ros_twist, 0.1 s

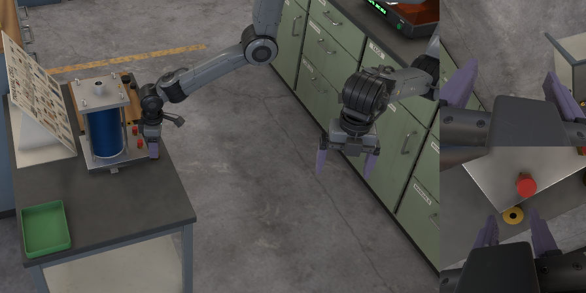R 85 -576 39, 0 0 -100, -99 -12 0, 45. L 461 -55 392, 0 0 -100, 0 -100 0, 94. Base. Camera 1310 -266 1191, -74 -6 -67, -11 99 4

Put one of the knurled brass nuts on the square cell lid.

right_twist: {linear: {x: 0.000, y: -0.002, z: -0.067}, angular: {x: 0.00, y: -0.03, z: 0.00}}
right_gripper: {position: 0.022}
left_twist: {linear: {x: 0.000, y: 0.000, z: 0.000}, angular: {x: 0.00, y: 0.00, z: 0.00}}
left_gripper: {position: 0.094}
cmd_vel: {linear: {x: 0.000, y: 0.000}, angular: {z: 0.00}}
